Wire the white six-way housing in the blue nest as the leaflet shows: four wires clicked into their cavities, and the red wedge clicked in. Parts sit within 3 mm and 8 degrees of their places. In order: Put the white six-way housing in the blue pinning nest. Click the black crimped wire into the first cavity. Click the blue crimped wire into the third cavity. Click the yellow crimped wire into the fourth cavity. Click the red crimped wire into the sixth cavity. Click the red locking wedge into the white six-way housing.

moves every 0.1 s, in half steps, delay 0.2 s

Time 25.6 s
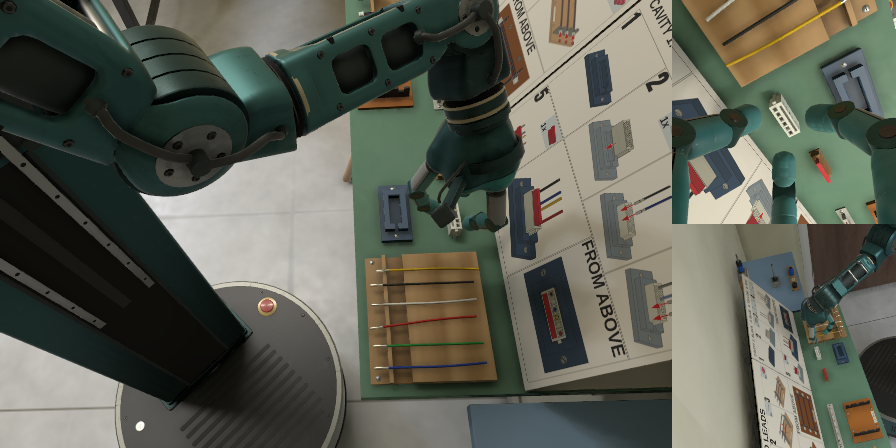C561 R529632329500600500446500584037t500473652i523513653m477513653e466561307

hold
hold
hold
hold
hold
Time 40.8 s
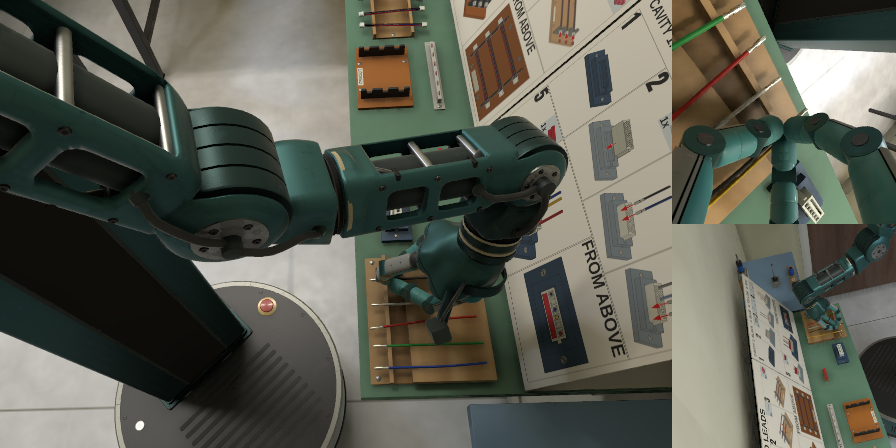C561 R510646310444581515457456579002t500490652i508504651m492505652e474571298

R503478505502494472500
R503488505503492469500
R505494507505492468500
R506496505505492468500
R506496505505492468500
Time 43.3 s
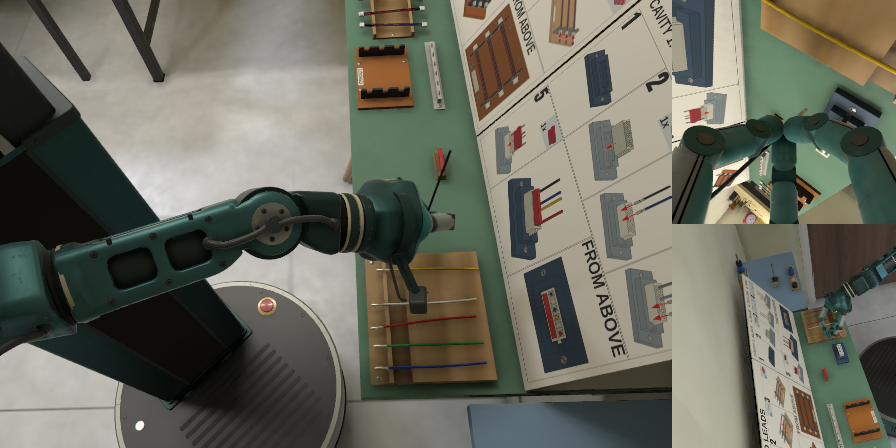C561 R518637328546573550411538527002t500490652i508504651m492505652e418579280

R481504525516472491500
R481504525515470494500
R481506525515470497500
R485506520514474500500
R489502515512478499500
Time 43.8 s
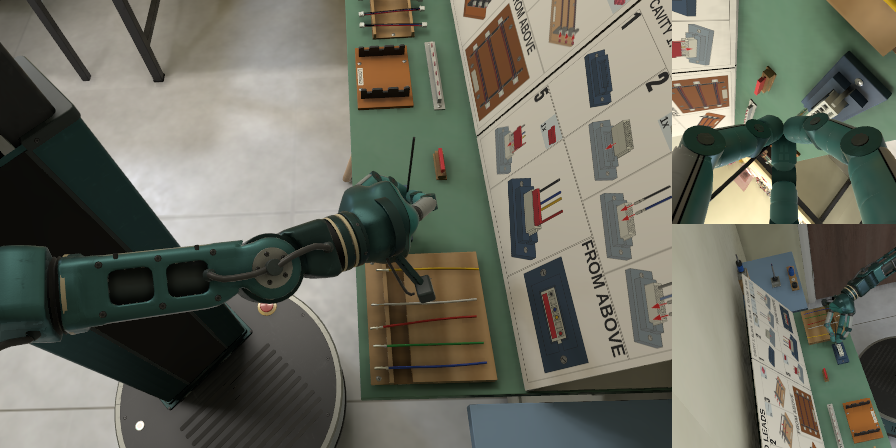C561 R512638335535562571410542508002t500490652i508504651m492505652e419580283

R491502511507484500500
R497500507506492501500
R499500503
R500500500500498500500
hold
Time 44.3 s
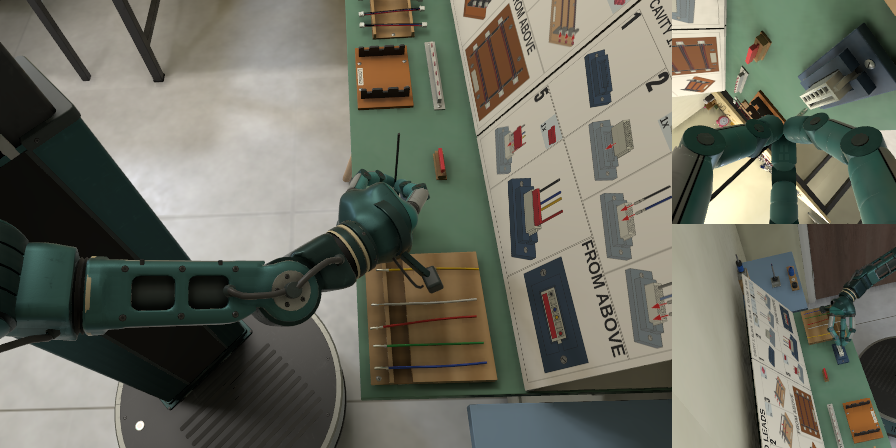C561 R510638338526556578409541500002t500490652i508504651m492505652e422580285

R500500500
hold
hold
R503504505
R507510510
R507510510
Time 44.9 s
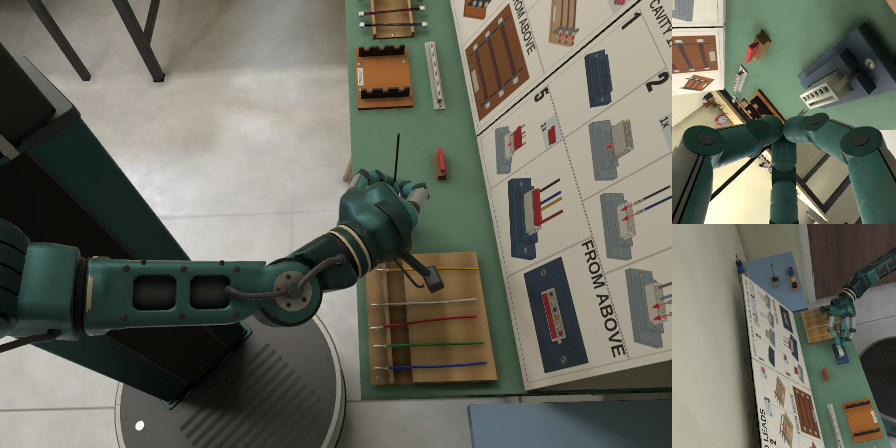C561 R510639339525557578409541500002t500490652i508504651m492505652e423581285

R505506507
R502504503
R501502502
R500504500
R500504500
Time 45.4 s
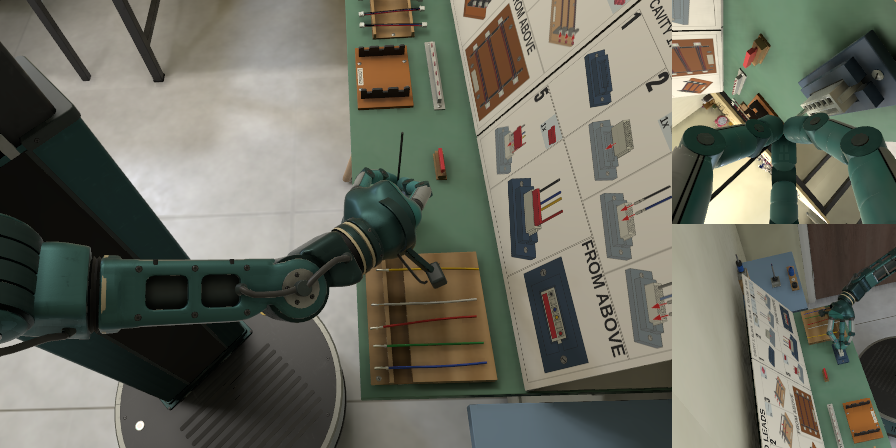C561 R512640340525557578409541500002t500490652i508504651m492505652e425581285

hold
hold
R500504500
R500506500
R500506500
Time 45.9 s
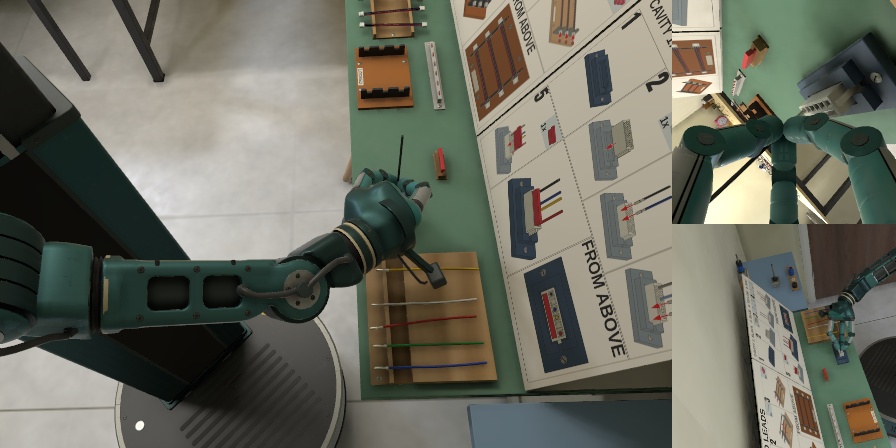C561 R512641340525557578409541500002t500490652i508504651m492505652e426581285

R500506500t500501500m502498499
Rm501499500
Rt500499500i501501500m499500500
Ri502501501m499501500
Rt500498500i503502501m498501500
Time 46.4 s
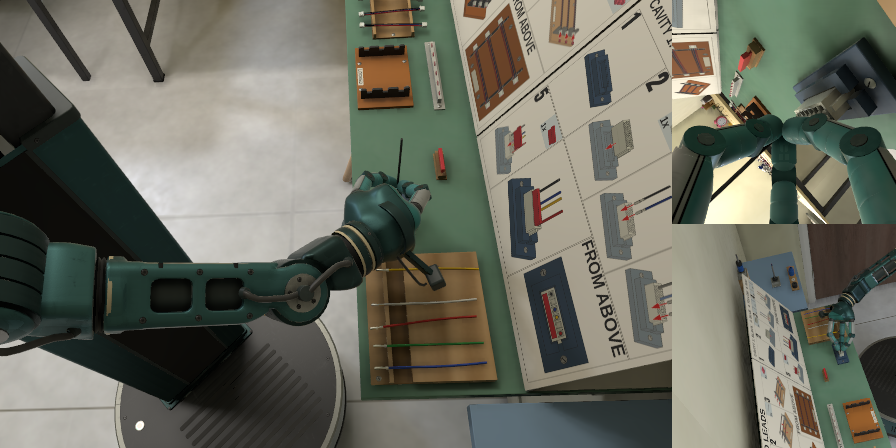C561 R512642340525557578409541500002t500490653i507504651m491505653e426581285

Rt500497500i504503501m498501500
Rt500496500i507504501m496502500
Ri508505501
R500502500i509505502
Ri509505503
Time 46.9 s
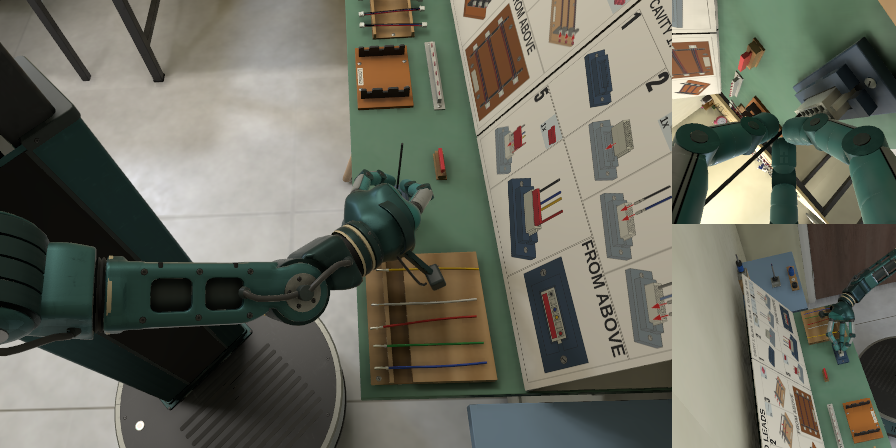C561 R512642340525557578409541500008t500486652i507504649m488507653e426581285

Ri510506504
R500502500502502511500i511506504
R500502500505504518500i511507505
R501502502506506520500i512507505
R499502503505506521500
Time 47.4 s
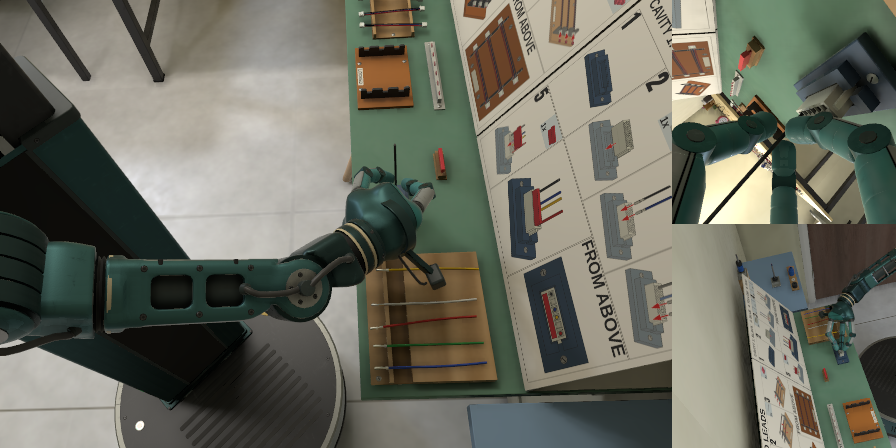C561 R512642341523557579407535502011t500485652i510506649m487508653e427581285

R499502503505506521500i511506504
R499500503505506518500i510506504
R502498503505504518500
R501498502506504520500i504502502
R501498502506504515500i503502501
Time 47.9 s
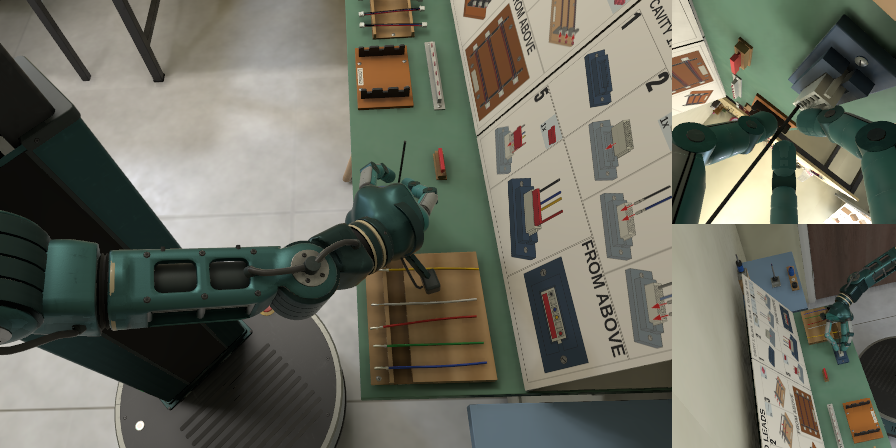C561 R511641341516557581402518508017t500485652i517510653m487508653e427581285

R501500502502504511500i501501501
Ri499500500
Ri499499500
Ri498499499
Ri496498498
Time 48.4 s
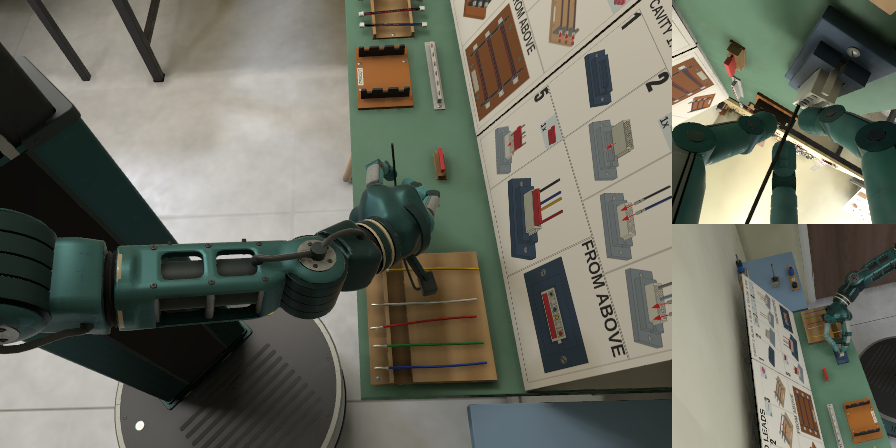C561 R512641342514556582401509511017t500485652i518510653m487508653e428581286

Rt500499500i496498499
hold
Rt500503500m503498500
Rt500505500i496498500m505497500
Rt500505500i496498500
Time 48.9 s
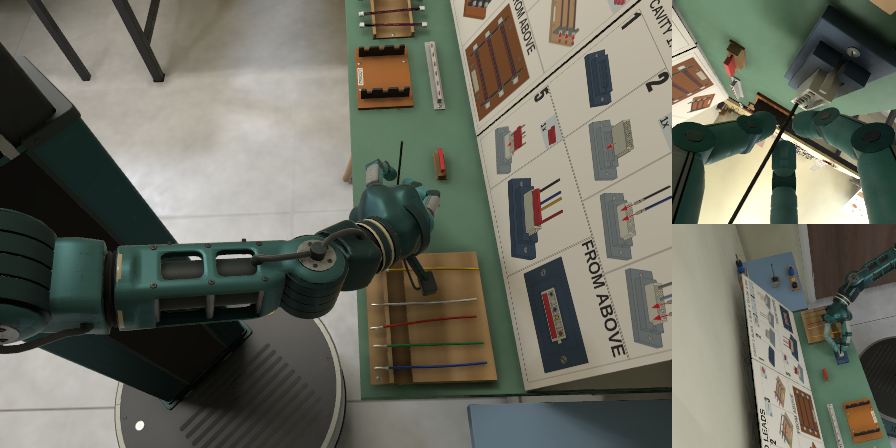C561 R512641342514556582401509511014t500485653i514508652m487508653e428581286

Rt500505500i496498500m505497500
Rt500505500i496498500m505497500
Rt500500499i496498500m501499500
Rt500499499i495497500
Rt500503499i498499499m504498498
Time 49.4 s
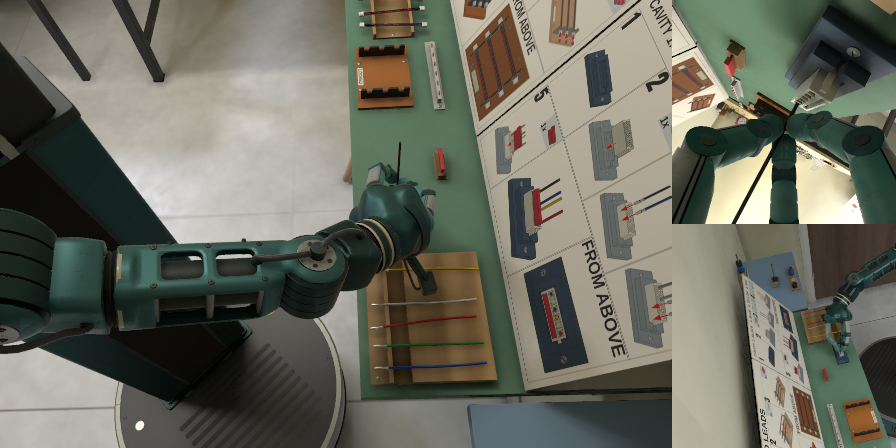C561 R512641342514556582401509511004t500490653i510506653m492505654e428581286

Rt500512495i489494492m515492491
Rt500520490i480489485m523486484
hold
R500502500
R500506500
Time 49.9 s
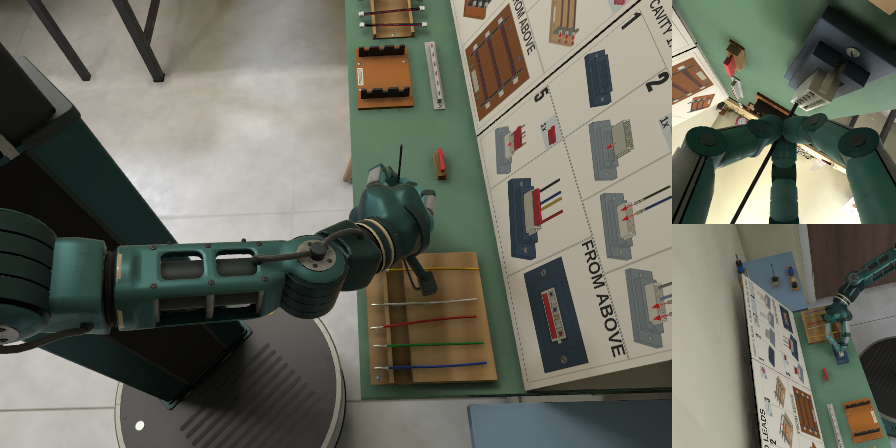C561 R512641342514556582401509511000t500491653i507504651m494503652e428581286

R500512500
R500516500t500519489i481489486m522487484
R500518500t500521487i479488484m524486481
R500520500t500523485i477487481m527485478
Rt500524485i477486481
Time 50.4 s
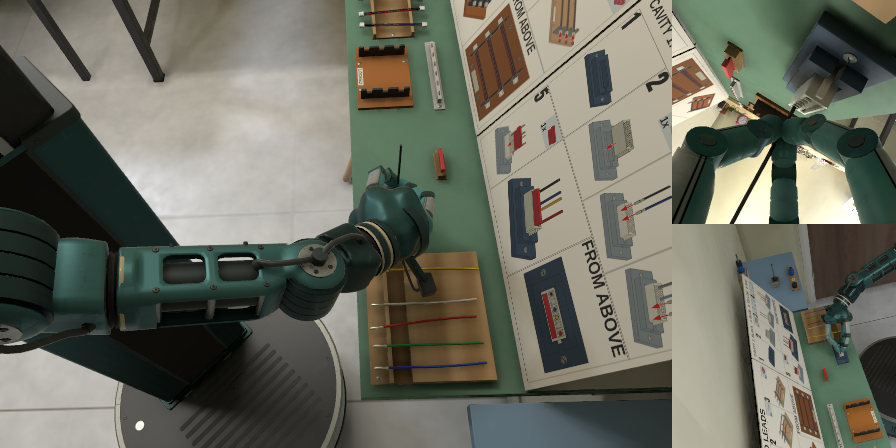C561 R512643342514555582401509511000t500491653i505503650m494503652e429581286

R501516497
Ri477487482
hold
R501514497t500519489i482490487m521488484
R501508497t500506497i494496496m508496496
R501502497t500499500i501500500m499500500
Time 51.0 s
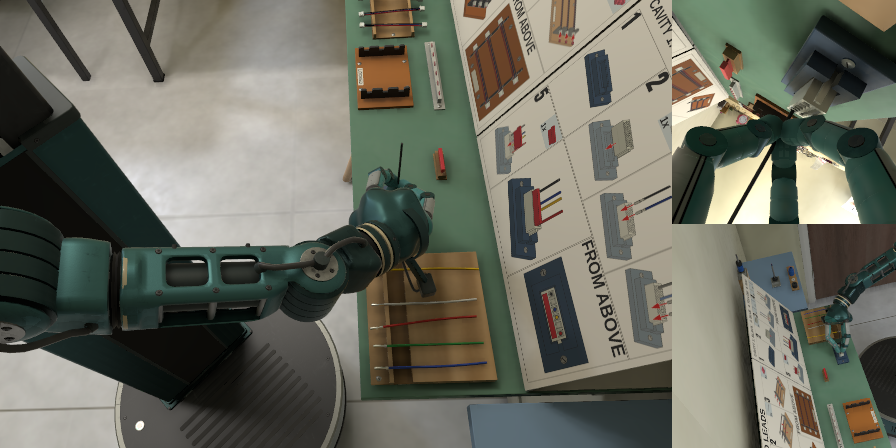C561 R512643342514555583401509511000t500491653i505503650m495503652e430581286

R501500497t500499500
Rt500499500i502501500m499501500
R500500500t500498499i502501500m499501499
R500498500t500496499i505503500m496503499
R500496500i507504501
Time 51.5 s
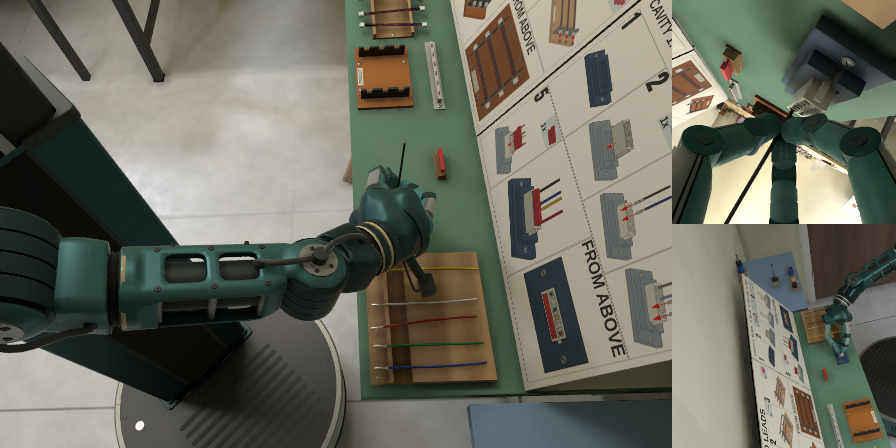C561 R512643342514556582401509511003t500488654i507504650m492505653e429581286

R500494500t500498500i505503502m496502500
R500494500i502501502
R500496500t500501500
R500496500
hold
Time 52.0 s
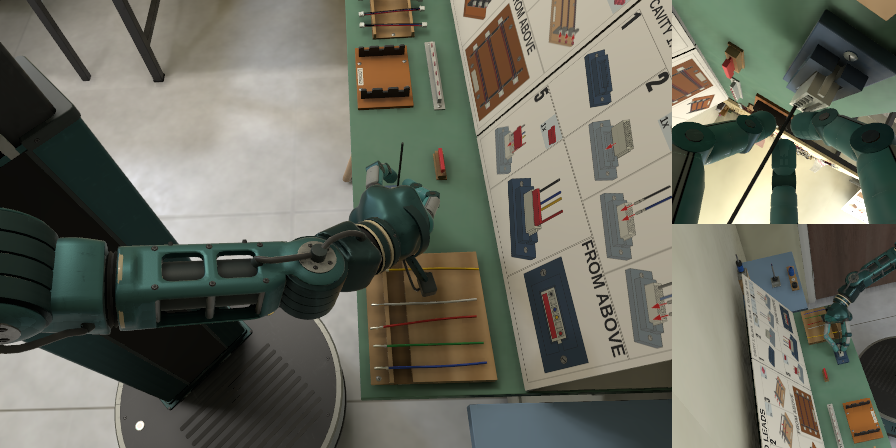C561 R512642341514556582401509511013t500484653i513508652m488507652e428581286

R500500500
hold
R499500496
R498496472498504497500
R497492449494510492500t500502500i499499500m501499500
R503490444488522482500t500504498i495497498m505497498
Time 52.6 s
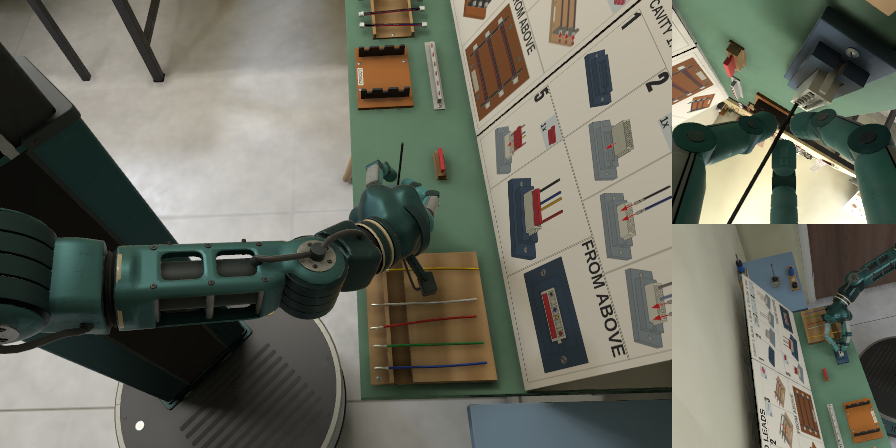C561 R512641341514556581401509511013t500485653i512507652m488507652e427581286

R512490450481530476500t500502500i499499500m501499500
R518490452475534478500t500504498i495497497m505497497
R522490451473534482500t500499501i501501501m499501501
R520490455475530488500
R518490459477528494500
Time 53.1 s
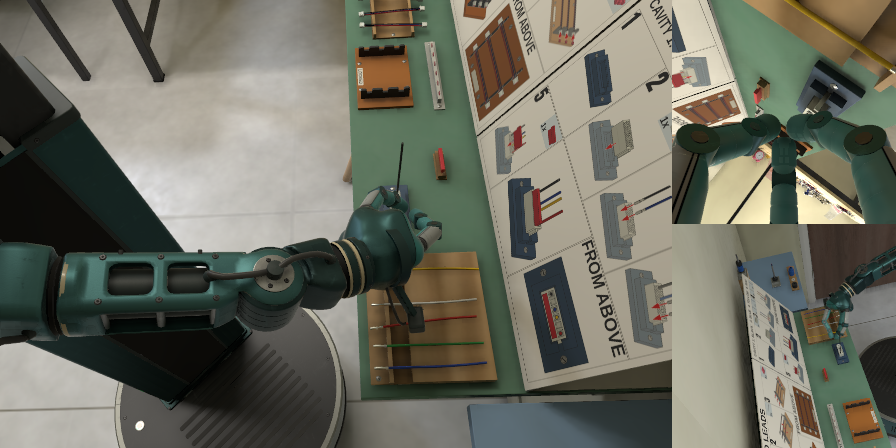C561 R515639326542564565409529531004t500489651i509505651m491505651e415579283

R520490455476530500500
R521492449473532506500
R519492446474534511500
R516494445476534519500
R513498445478534525500
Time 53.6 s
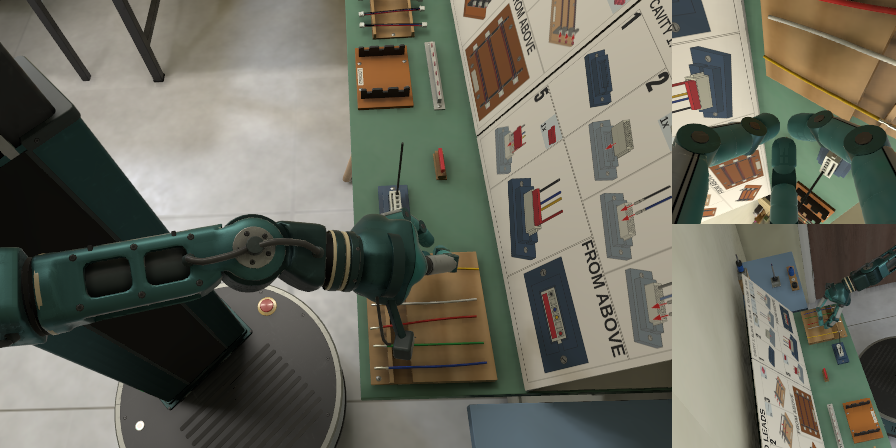C561 R521637312557575534421539547008t500487652i511506652m489506652e416579280

R509502446482534530500
R501504448488532535500
R496506452490530538500
R493508458494524541500
R492510464496520544500
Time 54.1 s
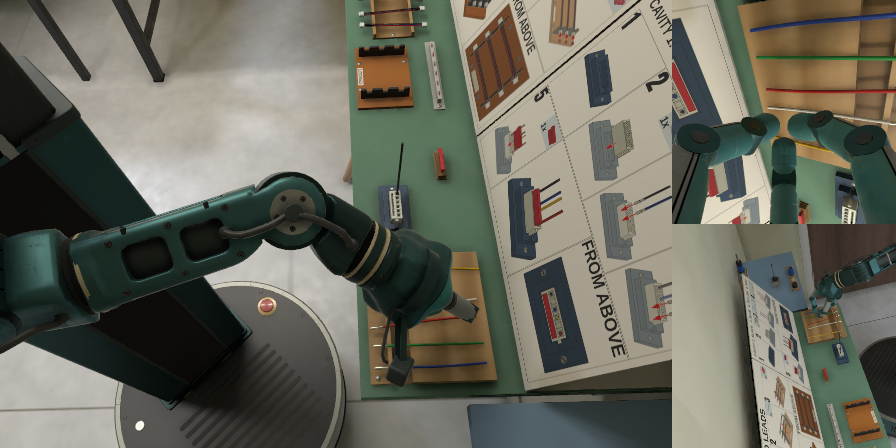C561 R522637296540592505429527564008t500487652i511506652m489506652e426581284

R495510472498516547500
R497508478500512549500
R498506479501510548500
R496506481501508548500
R496508481501508548500
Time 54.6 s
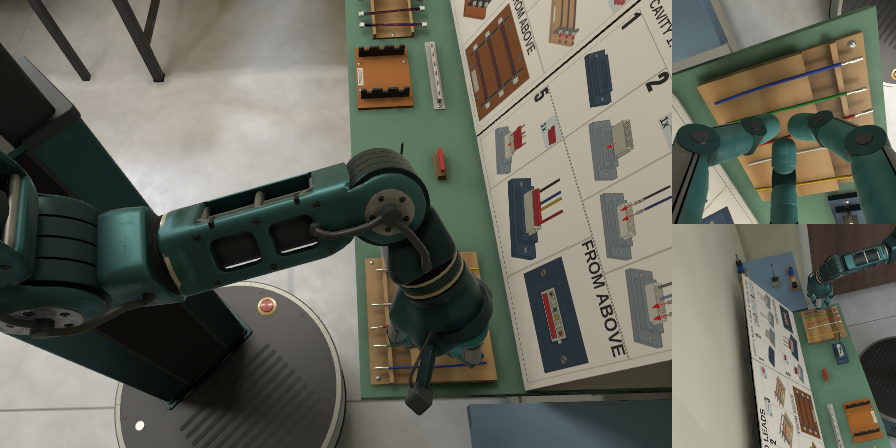C561 R519640288498600500434499575008t500487652i511506652m489506652e446581289

R496510483501510548500
R497510485500510546500
R495510486501508543500
R494512492501506540500
R493514497502506535500
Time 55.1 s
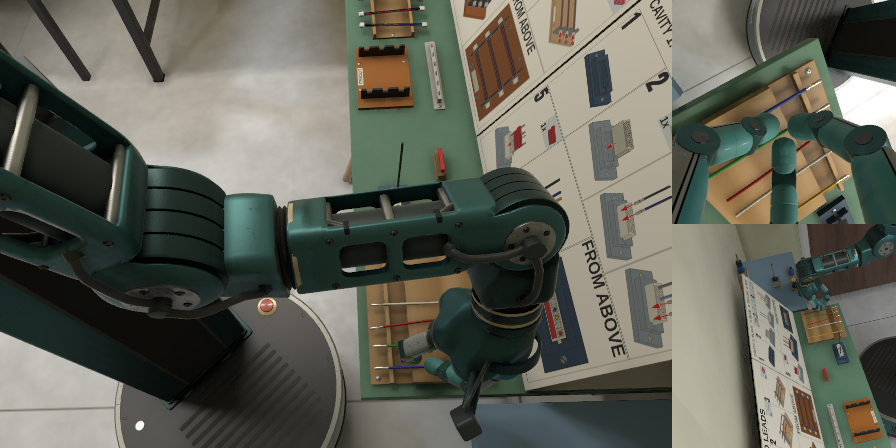C561 R517642283455589503447471580008t500487652i511506652m489506652e471573290

R494508499500504522500
R494504499500502510500
hold
hold
R498500501500500500500
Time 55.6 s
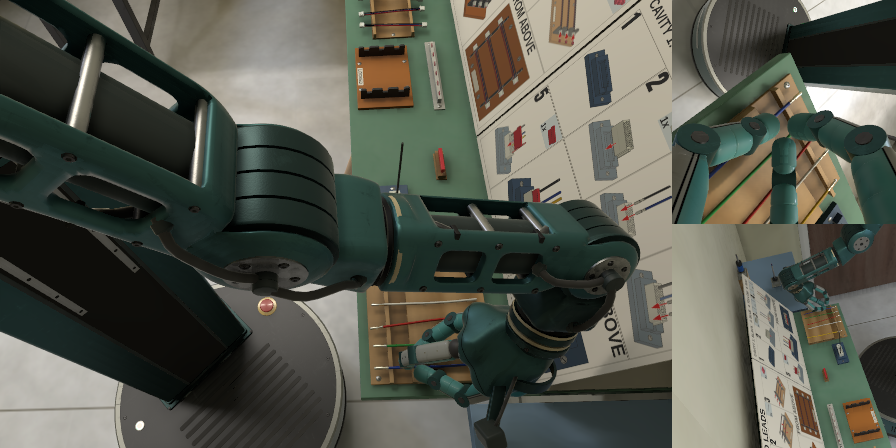C561 R515644283436577506458459581008t500487652i511506652m489506652e484566290

hold
hold
hold
R483514497510502500500
R468528495520502501500
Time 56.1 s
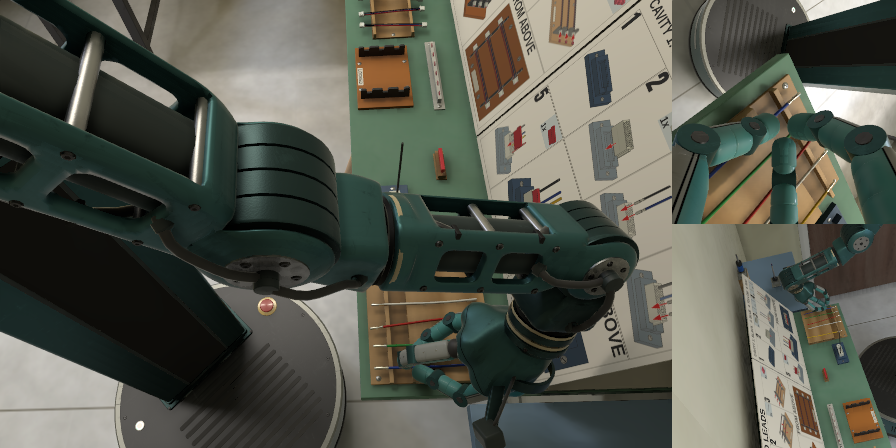C561 R515644283436577506458459581008t500487652i511506652m489506652e484566290

R472526495516502501500
R491516497
R500510500
R503506501
hold
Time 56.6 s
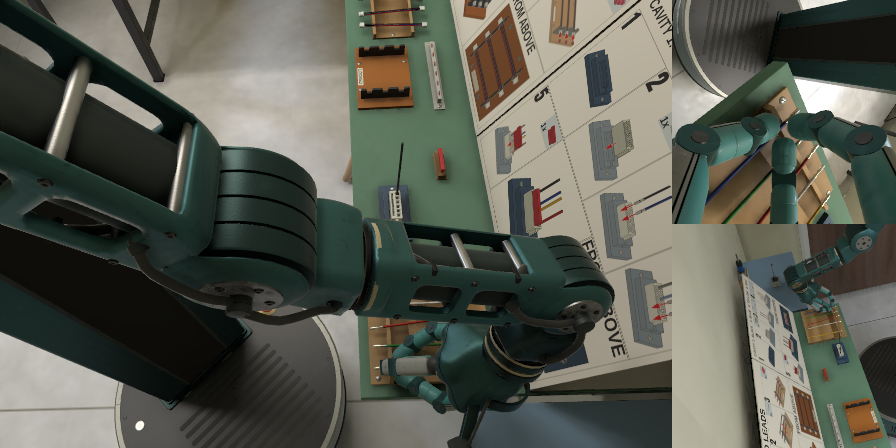C561 R510649282436575515460451577008t500487652i511506652m489506652e481568287

hold
Rt500501501i498499500m502499500
Rt500504501i496498500m504498500
hold
Ri496497500m504498500
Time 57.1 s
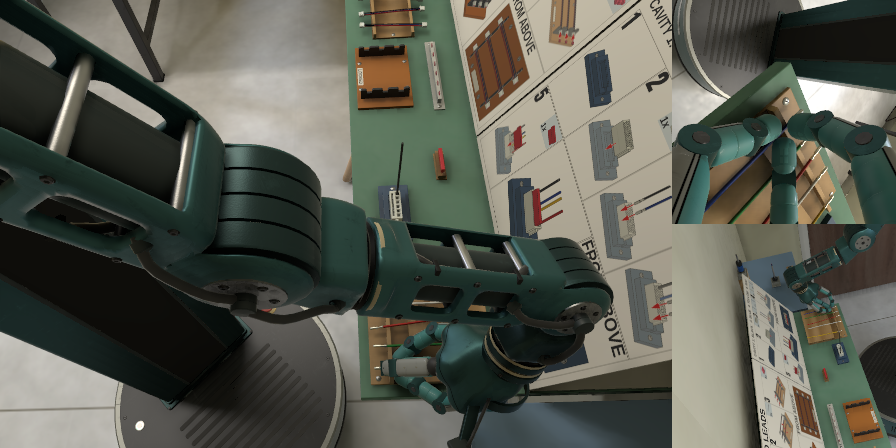C561 R510650282436576514460451578006t500489652i510506652m490506652e481568287

Rt500502499i499499499m501499499
Rt500503498i497498498m503498498
hold
hold
hold
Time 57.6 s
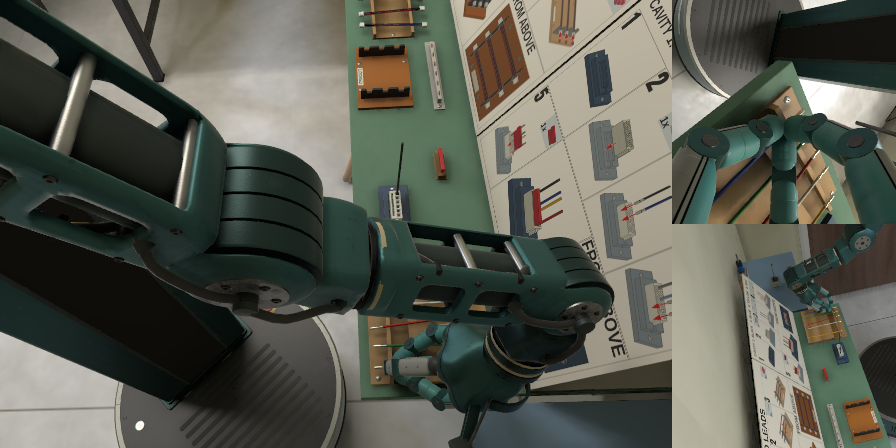C561 R510650282436576514460451578001t500491653i507504652m492505653e481568287

R498496501
R498490501
R500486500
R500482500
R500484500
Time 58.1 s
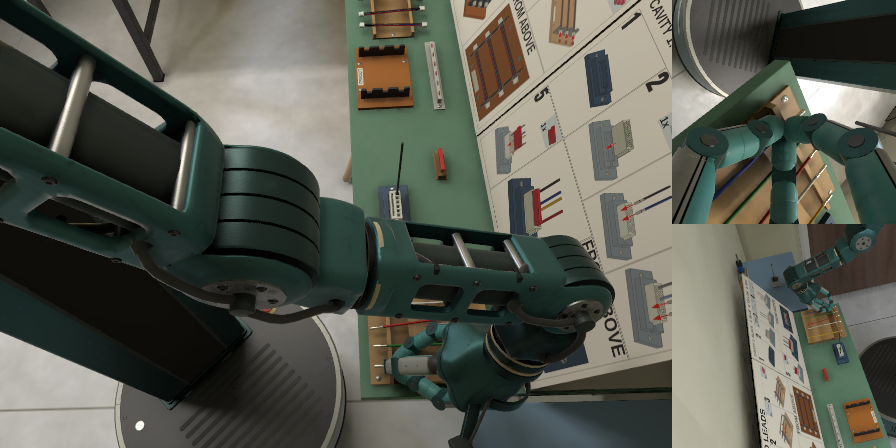C561 R510649283436575514460451577001t500491653i507504652m492505653e480569287

R499490498
hold
R500498500
hold
hold
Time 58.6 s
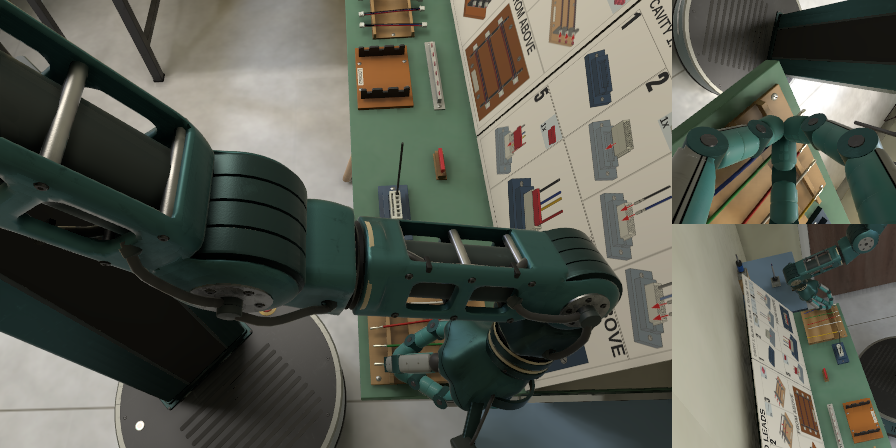C561 R510646282436576514460451577001t500491653i507504652m492505653e478570287

R502486503499496491500
R506474508499494481500
R503478512498492472500
R503488515496492466500
R505492514496492466500
R506494513497492468500
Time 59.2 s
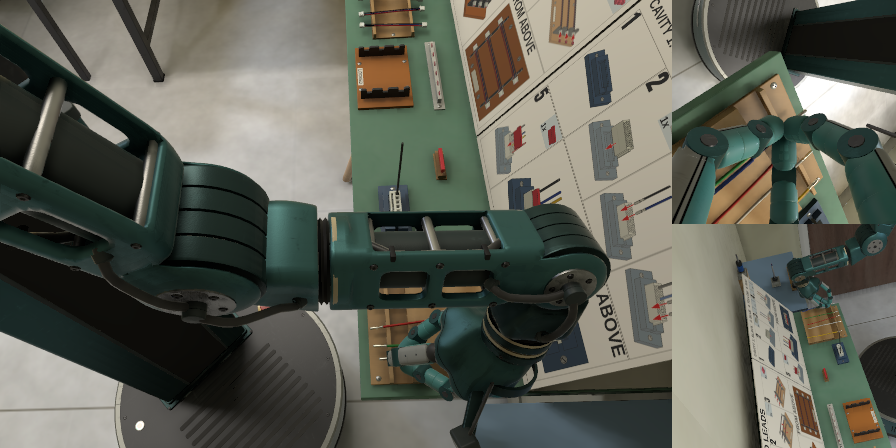C561 R512642284448585510449460576001t500491653i507504652m492505653e465576289

R507494514498490465500
R506494515497490463500
R505496514496492466500
R505496514497492468500
R506494513498490465500
